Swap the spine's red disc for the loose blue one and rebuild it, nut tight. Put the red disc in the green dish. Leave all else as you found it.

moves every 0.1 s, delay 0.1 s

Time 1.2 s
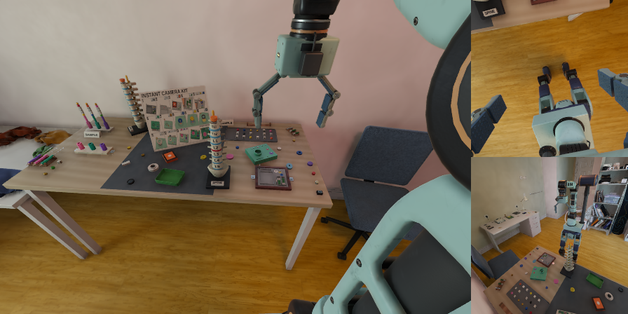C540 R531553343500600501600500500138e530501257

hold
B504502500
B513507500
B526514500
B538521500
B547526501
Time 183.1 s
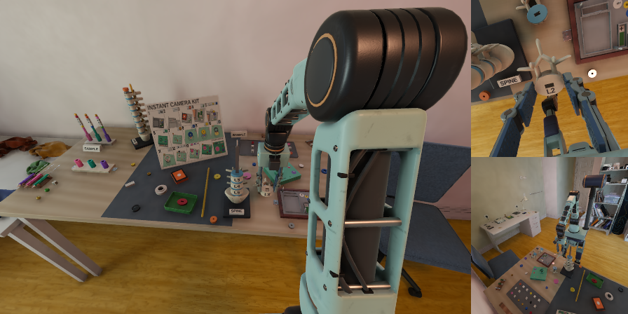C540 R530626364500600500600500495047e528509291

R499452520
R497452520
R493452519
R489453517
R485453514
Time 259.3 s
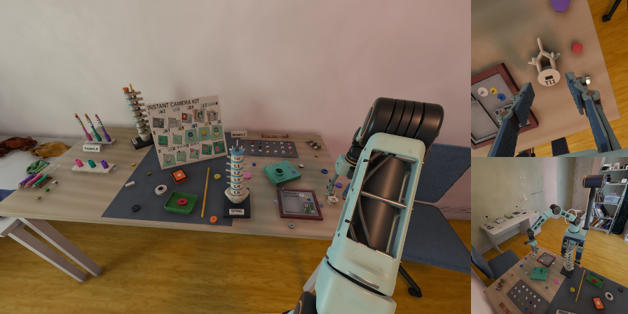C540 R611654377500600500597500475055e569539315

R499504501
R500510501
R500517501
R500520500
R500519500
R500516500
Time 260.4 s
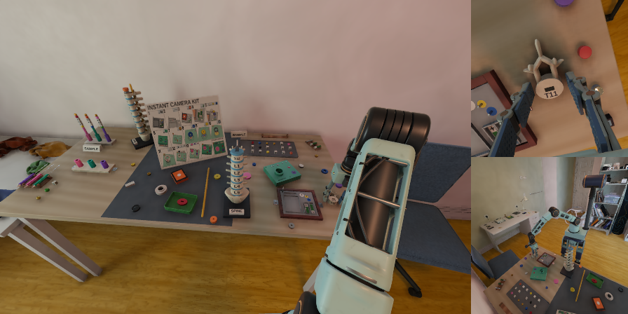C540 R611666377500600500597500475055e571545319

hold
hold
hold
hold
hold
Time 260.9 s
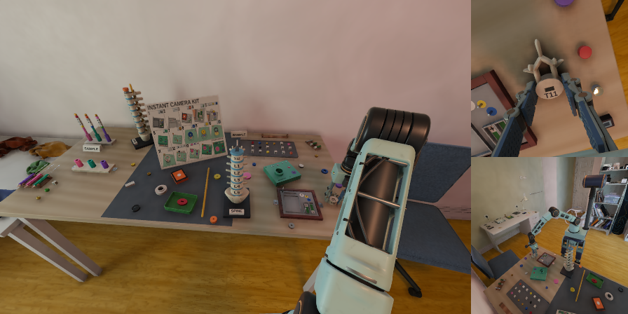C540 R611666377500600500597500475041e571545319

R500499500500500500493
R500493500
R499485500
R494475499500499500500
R487467499500498500504
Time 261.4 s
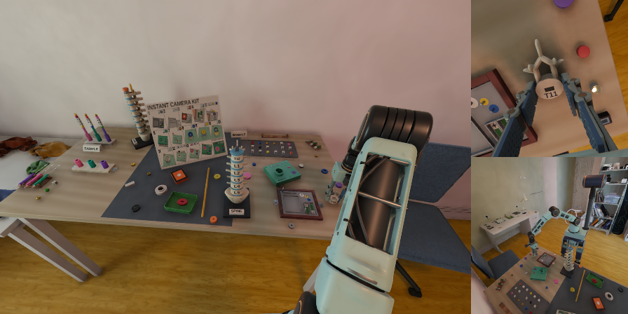C540 R611663377500600500597500475040e570543318

R477462498499497500500
R469461498499497500500
R463461498499497501500
R462461497499497501500
R461462498500497501500
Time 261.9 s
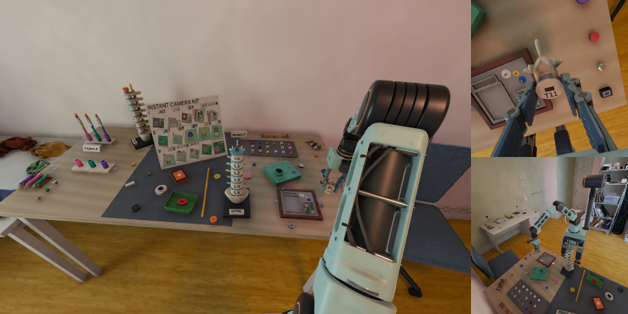C540 R600645376501600500598499480040e560529311

R461463499500497500500
R460464500499497500500
R460464502
R461465503499498501500
R460465505500497501500
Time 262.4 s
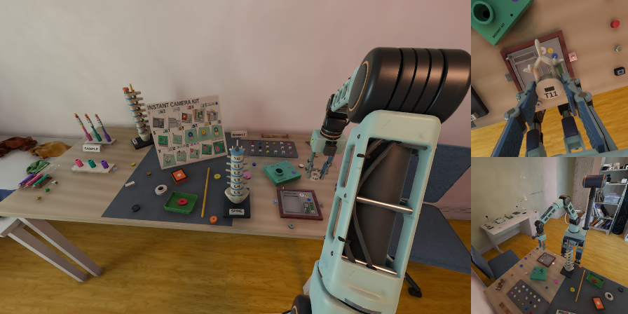C540 R576623376501600500599499485040e547517302

R460465506
R459465507500498500500
R460466505499498500500
R459466504500498500500
R459466501500498500500
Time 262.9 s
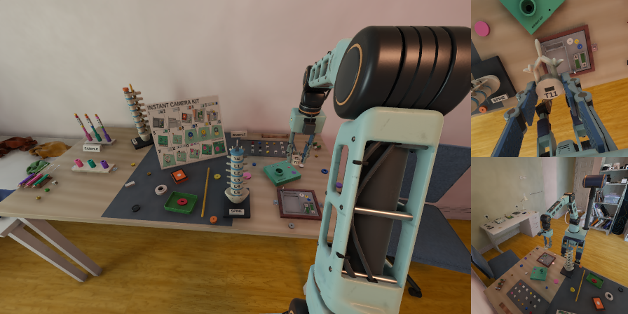C540 R555604379500600500599500489040e539512296

R459465499500498501500
R458466497500498501500
R458466497500498500500
R459466497499498500500
R459466497
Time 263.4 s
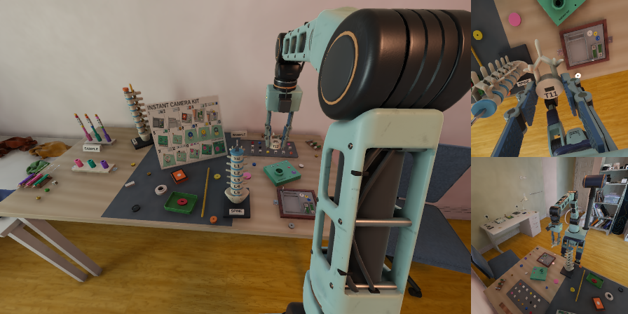C540 R532585379500600501600500493040e532509291

R459467496500499501500
R459468495500498500500
R460469495
R464473496
R472480497
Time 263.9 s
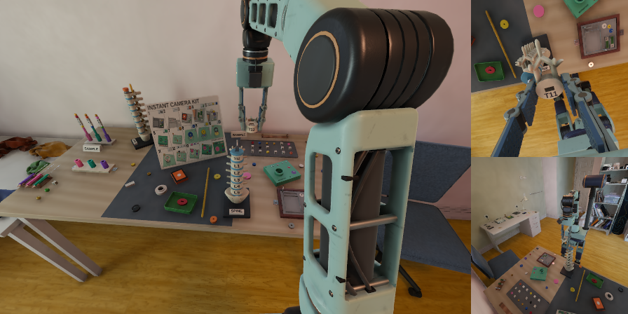C540 R510567377501600500600499496040e526510292

R479487498500499501500
R488496499
R496504499
hold
R501502500
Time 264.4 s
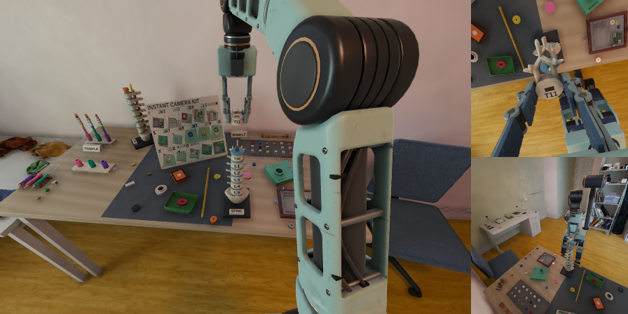C540 R500562376500600500600500497040e523511293

hold
hold
R500507500
R500516500
R500523500
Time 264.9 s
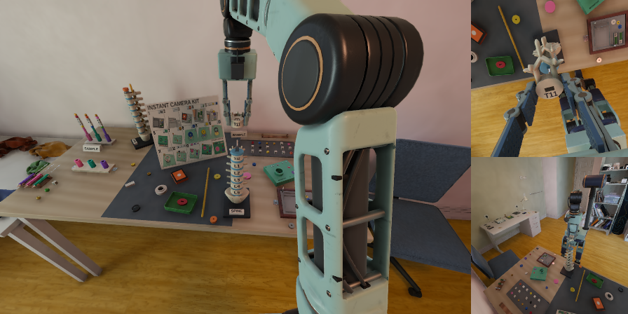C540 R500565376500600500600500497040e523510293

R500526500
R500524500
R500520500
R500513500
R500507500
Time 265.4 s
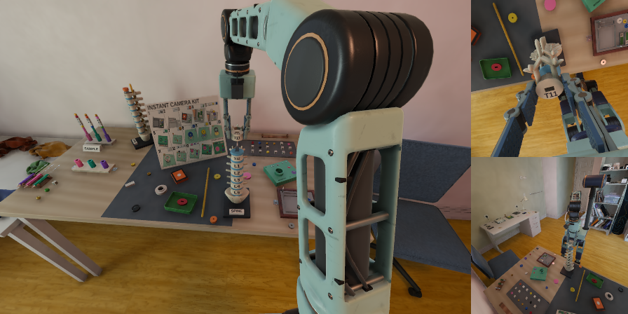C540 R500576376500600500600500496040e523510291

R500503500500499500500
hold
hold
hold
R500504500499500500500
R500509501497500500500
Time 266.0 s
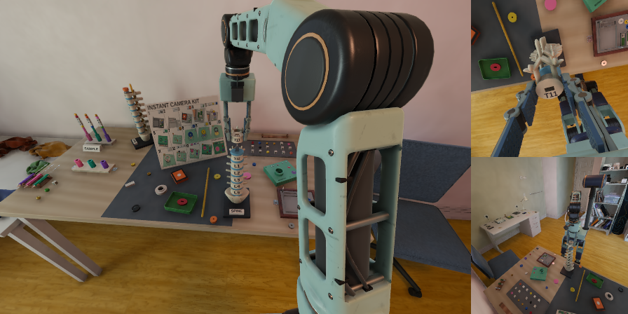C540 R500578376500600500600500497040e523510291

R500512502
R500512501498500500500
R500509501
R500506501
hold
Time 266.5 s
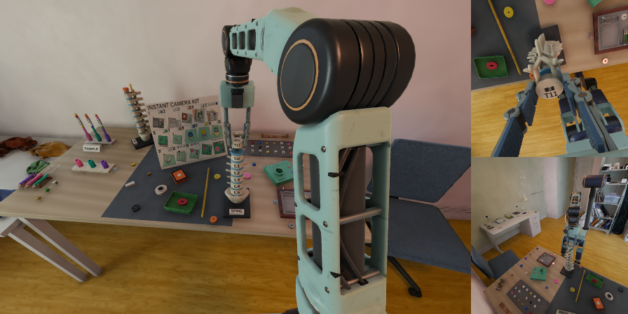C540 R500583376500600496600500497040e523511294

R500501501
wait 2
R500504501501500500500
R500508500502500500500
R500510500503500500500
R500509499
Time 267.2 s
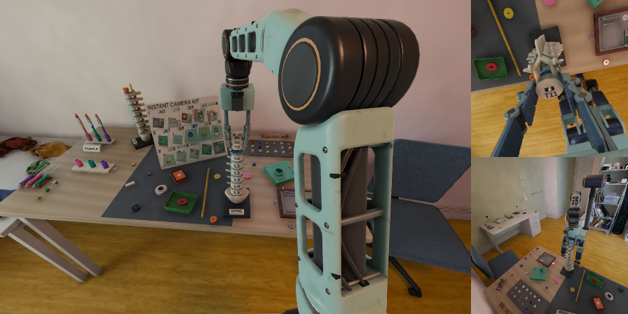C540 R500586376500600498600500497040e523511293

R500506500501500500500
R500504500
R500502500
hold
hold
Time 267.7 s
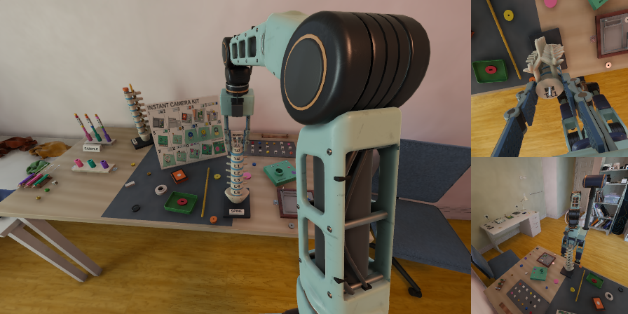C540 R500589376500600500600500497040e523510292

R500501500
R500504500
R500505500
R500500500
hold
hold
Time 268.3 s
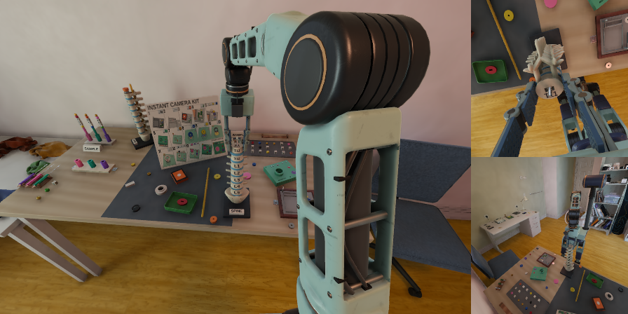C540 R500589376500600500600500497040e523510292

hold
hold
hold
R500500500500500500514
hold
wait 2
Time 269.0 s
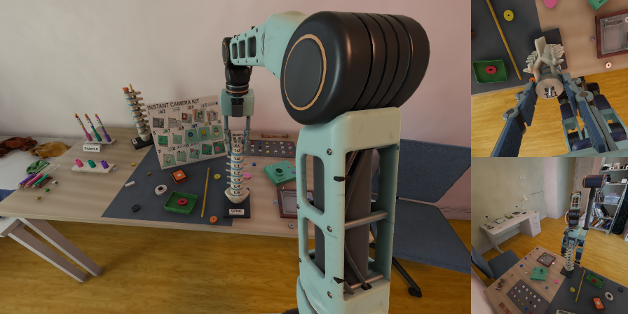C540 R500589376500600500600500497047e523510292

R500498500
R500491500
R501482500
R505470500
R514466500500501500479
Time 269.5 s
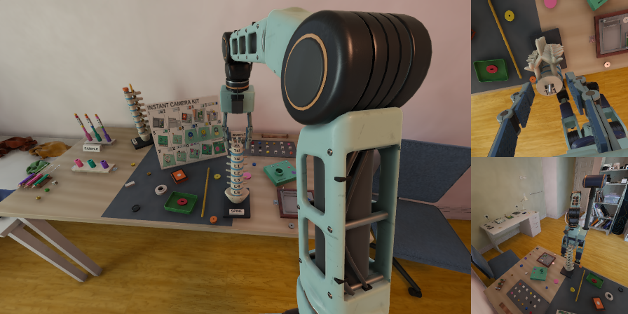C540 R501585376500600500600500497054e523510292

R528472500
R540487500500501500500
R547507499500501500500
R546524498
R539536495500501500500
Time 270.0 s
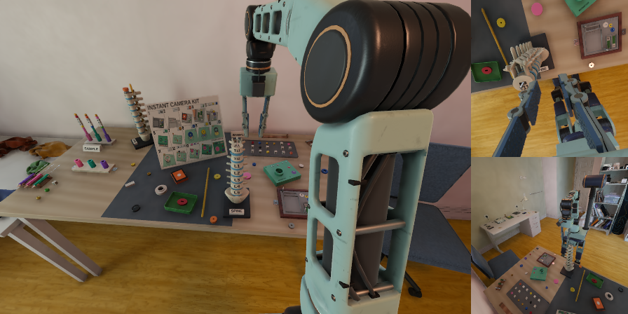C540 R517576375500600500600500496033e528508289

R532542493
R527546491500501499500
R524548489
R521548488
R519549486500501500500
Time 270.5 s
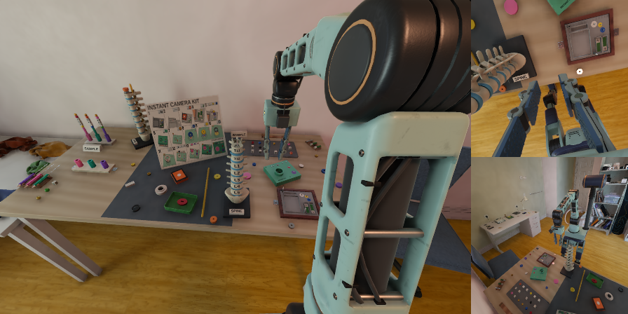C540 R534599371500600500600500494033e532507286

R518549484
R517549483
R517547482
R518547480500501500500
R518547479
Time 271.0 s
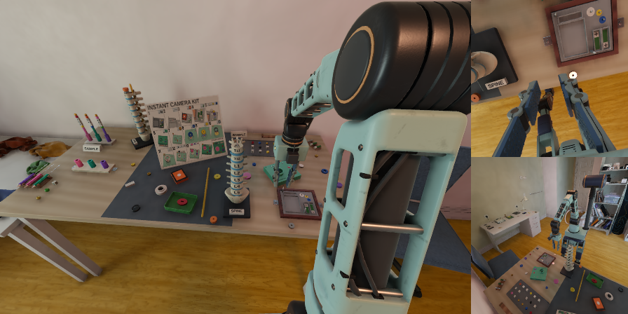C540 R544625363500600500600500493033e535509289

R518546479
R519544478
R518539479
R515533482
R511527486
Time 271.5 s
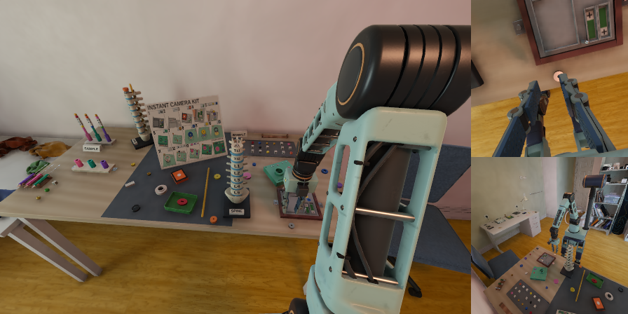C540 R553648352500600500600500492033e540513296

R506518494
R502511498
R500505500
hold
hold
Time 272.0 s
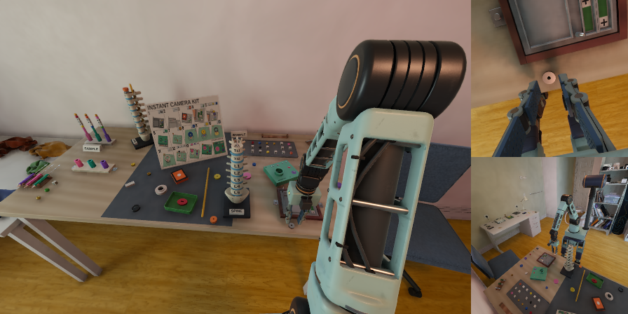C540 R557659347500600500600500492033e543516301

R500503501
R499508501
R499513501
R500515501
R500513500
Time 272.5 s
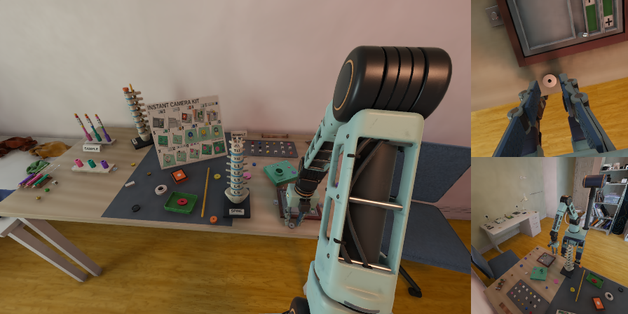C540 R556663348500600500600500492033e544518304

R500508500
hold
R500501500
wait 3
R500502500
R500505500
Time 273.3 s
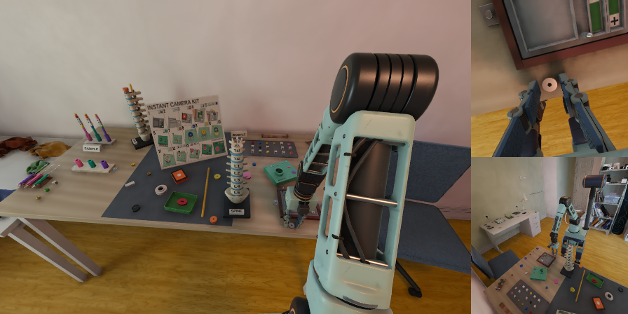C540 R557666348500600500600500492033e545520306

R500506500
R500506500
R500500500
hold
hold
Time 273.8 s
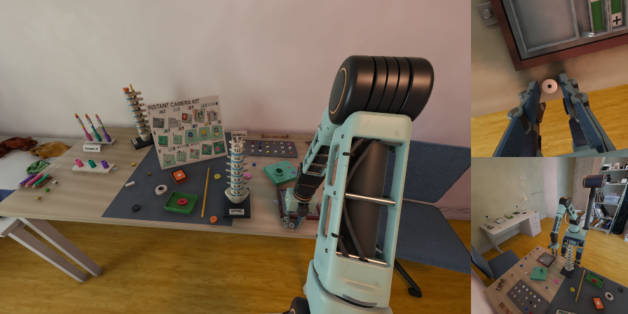C540 R557667348500600500600500492033e545521308

hold
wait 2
R500499500
R500498500500501500490
R500499500500501500485
hold
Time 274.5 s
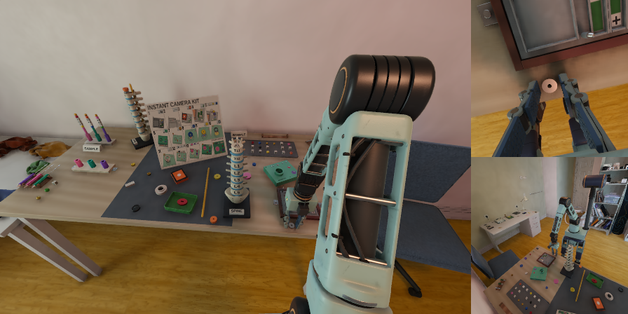C540 R557667348500600500600500492033e545521307

hold
hold
hold
R500499500500500500495
R500493500
R499484500
